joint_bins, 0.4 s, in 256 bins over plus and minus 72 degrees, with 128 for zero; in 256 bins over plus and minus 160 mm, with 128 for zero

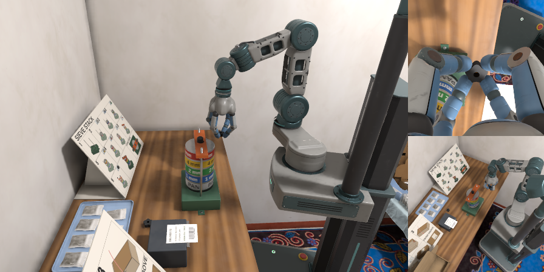R joints 67 -85 -6 127 0 58 -138, 385 -72 993, 1 0 -100, -91 42 -1, 23, tips 0 -21 156, 22 0 157, 0 21 157, -20 0 157. Torso joints 591. Base. Camera 264 956 1529, 16 -87 -47, -98 -19 2

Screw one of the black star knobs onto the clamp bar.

115 134 125 98 126 162 91 13 128 128 128 128 128 128 128 128 128 128 128 128 128 128 128 128
